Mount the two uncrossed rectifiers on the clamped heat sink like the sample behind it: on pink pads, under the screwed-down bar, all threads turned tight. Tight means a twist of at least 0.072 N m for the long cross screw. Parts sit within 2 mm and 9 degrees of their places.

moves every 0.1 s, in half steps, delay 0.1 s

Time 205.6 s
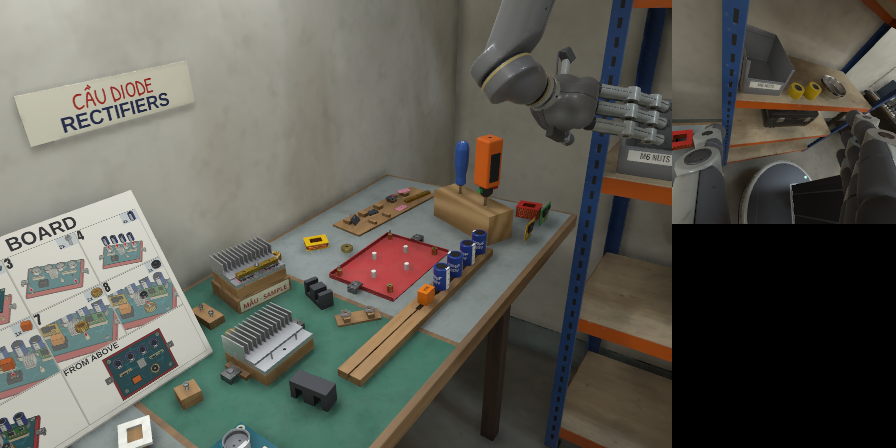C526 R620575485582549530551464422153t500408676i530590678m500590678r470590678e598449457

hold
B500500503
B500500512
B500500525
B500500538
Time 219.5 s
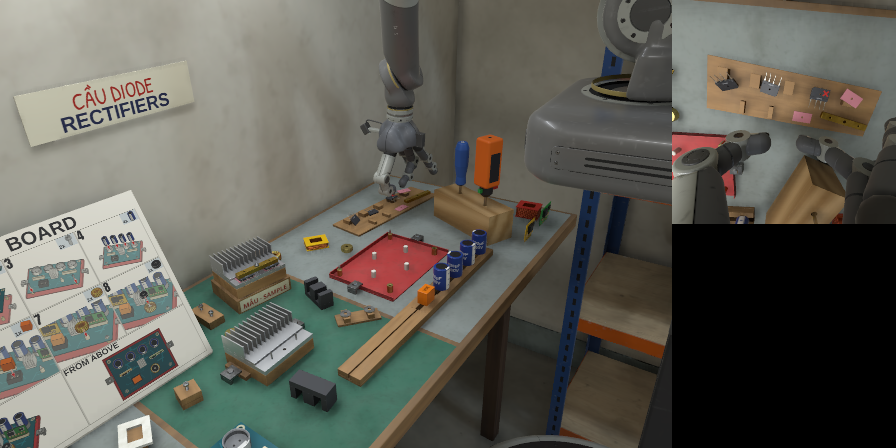C526 R529623545496600504562500578030t500472658i530625656m500525660r470625656e531476482

R511506532497516500500
R513506545496522498500
R514508554498528497500
R516510560499532498500
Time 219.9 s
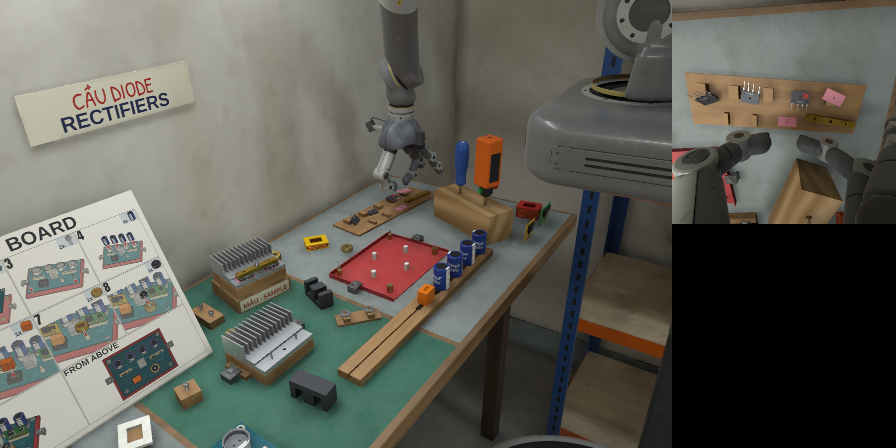C526 R531624553497600503573500568030t500472658i530625656m500526661r470625656e530481484

R519510563499534498500
R519510560498532497500e500554524
R516508553498526497500e502550523
R511506542499520498500e508536521
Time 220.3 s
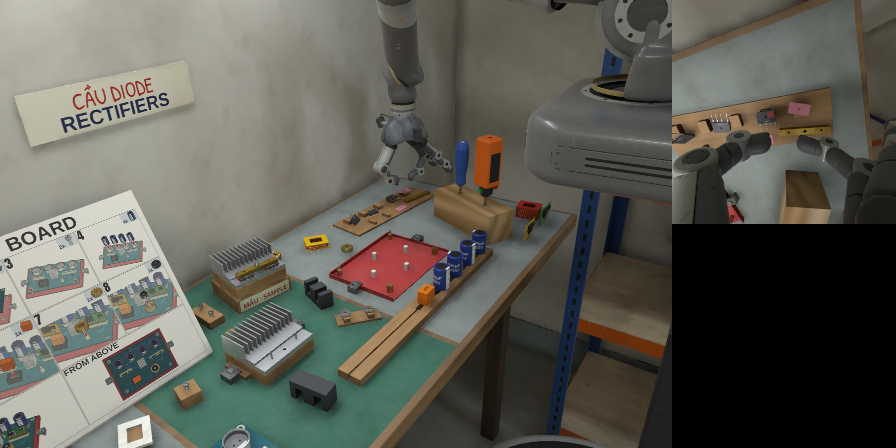C526 R535626566500600501588500548030t500472658i530625656m500526661r470625656e530492490

R509504533500516500500e510524517
R508504521500512500500e507518513
R504502512500508500500e504508505
Re500508503
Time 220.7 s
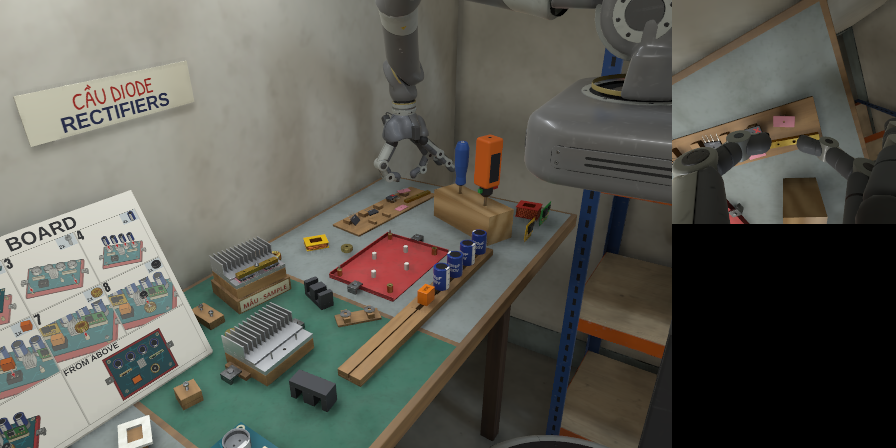C526 R537627573500600500593500538030t500472658i530625656m500526661r470625656e532499494

R501500502
hold
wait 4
R498504501
R498510501
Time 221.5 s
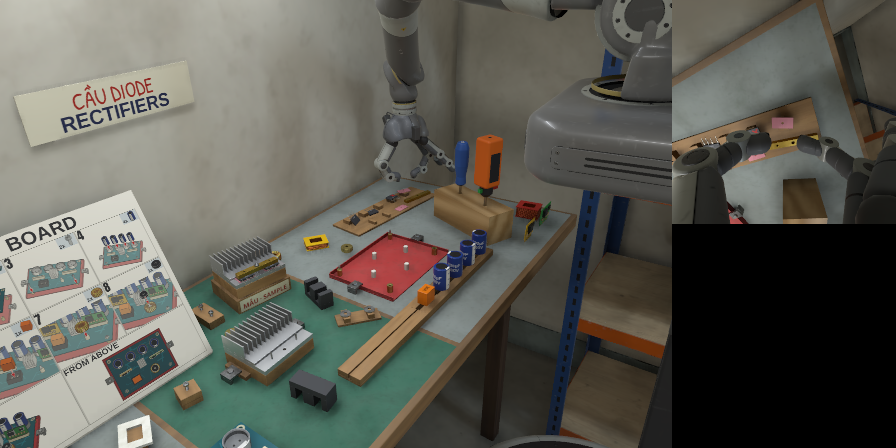C526 R537627573500600500593500537030t500472658i530625656m500526661r470625656e532499494

R497518502
R496524505
R498528504
R498526501
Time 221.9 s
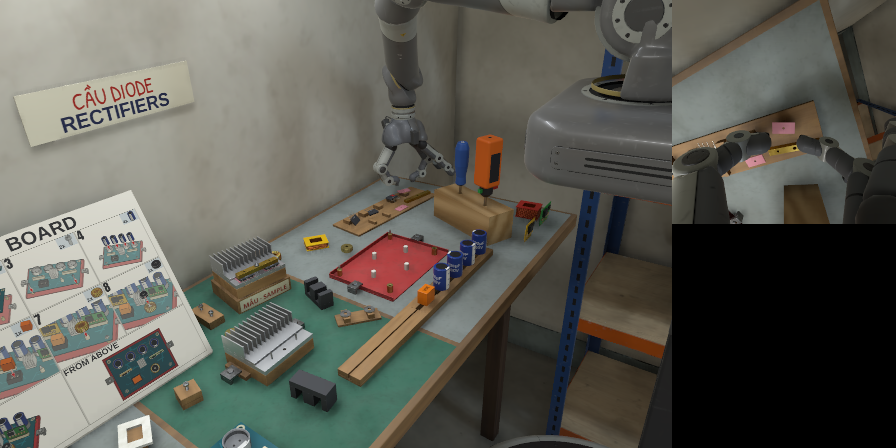C526 R536631574501600500593500537030t500472658i530625656m500526661r470625656e532503495

R497520500
R497516500
R500510500
R500506500
